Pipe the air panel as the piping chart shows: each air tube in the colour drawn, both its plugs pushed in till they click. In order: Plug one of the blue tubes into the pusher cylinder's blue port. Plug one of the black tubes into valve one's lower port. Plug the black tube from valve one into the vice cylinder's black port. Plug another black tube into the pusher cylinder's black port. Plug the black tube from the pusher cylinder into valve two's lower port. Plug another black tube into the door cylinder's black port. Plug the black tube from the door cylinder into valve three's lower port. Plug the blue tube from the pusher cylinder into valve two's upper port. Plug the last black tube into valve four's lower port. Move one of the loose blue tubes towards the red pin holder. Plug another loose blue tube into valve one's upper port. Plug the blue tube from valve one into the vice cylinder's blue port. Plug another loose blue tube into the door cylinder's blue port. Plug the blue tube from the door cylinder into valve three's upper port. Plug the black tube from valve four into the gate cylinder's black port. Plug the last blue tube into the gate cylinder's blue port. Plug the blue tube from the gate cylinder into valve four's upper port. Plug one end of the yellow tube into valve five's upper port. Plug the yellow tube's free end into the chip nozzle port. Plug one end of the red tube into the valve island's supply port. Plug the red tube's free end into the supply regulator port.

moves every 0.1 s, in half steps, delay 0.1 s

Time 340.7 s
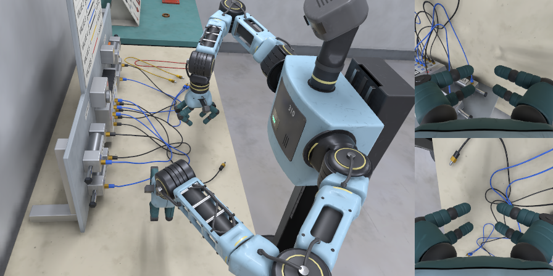C540 R509674471500600501403501476036t519474611i519526610m481526610r481474610e530607543 L488677393480586547510550414028t519522609i519478609m481478609r481522609e551625312

R543540404498594501500 L585470386476504489500
R558554412496584501500e428496404 L585470386476504489500
R569570427496568501500 L585472386474504487500
R574580451496544501500 L586470387474504487500
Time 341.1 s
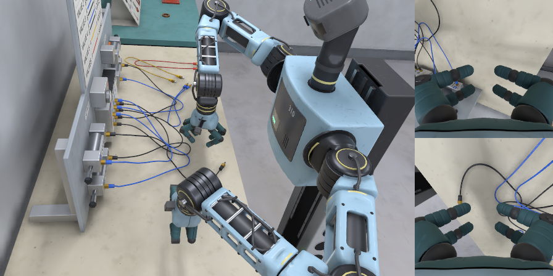C540 R517683453500600501407500536036t519474611i519526610m481526610r481474610e513604522 L504671370486593533511535407028t519522609i519478609m481478609r481522609e574621304

R571578474497522500500 L586470387474504487500
R557562491 L585470388474502487500
R540542499 L585470388474502487500
R521522501 L582472391474502487500e589502508
